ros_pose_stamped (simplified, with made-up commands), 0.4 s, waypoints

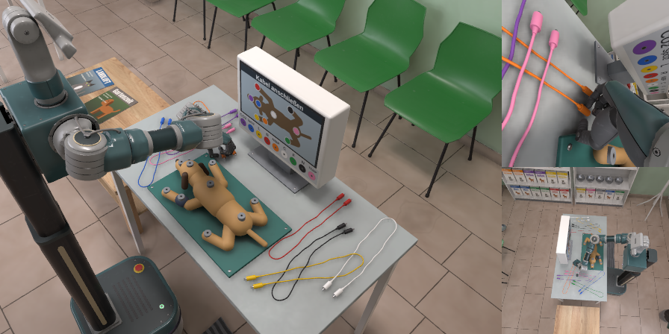R 542 13 2, -15 -32 -94, 92 -39 -1, 12, tips 17 28 106, 17 65 108, 6 43 74, -10 40 66, -21 39 60. Base. Camera -40 -985 1209, 39 55 -74, 82 -58 0
pose: {position: {x: 0.5416, y: 0.0128, z: 0.0020}, orientation: {x: 0.820, y: 0.544, z: -0.151, w: 0.093}}
gripper: {position: 0.0117}
thumb: {thumb_x: 0.0167, thumb_y: 0.0276, thumb_z: 0.1061}
index: {index_x: 0.0175, index_y: 0.0652, index_z: 0.1078}
middle: {middle_x: 0.0061, middle_y: 0.0433, middle_z: 0.0743}
ring: {ring_x: -0.0098, ring_y: 0.0399, ring_z: 0.0662}
little: {little_x: -0.0214, little_y: 0.0390, little_z: 0.0596}
base: {forward: 0.0000, left: 0.0000, turn_left: 0.000}

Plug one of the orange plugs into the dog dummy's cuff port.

pose: {position: {x: 0.5412, y: 0.0116, z: 0.0001}, orientation: {x: 0.824, y: 0.538, z: -0.150, w: 0.097}}
gripper: {position: 0.0032}
thumb: {thumb_x: 0.0173, thumb_y: 0.0322, thumb_z: 0.1061}
index: {index_x: 0.0188, index_y: 0.0572, index_z: 0.1079}
middle: {middle_x: 0.0060, middle_y: 0.0434, middle_z: 0.0744}
ring: {ring_x: -0.0099, ring_y: 0.0399, ring_z: 0.0663}
little: {little_x: -0.0209, little_y: 0.0390, little_z: 0.0591}
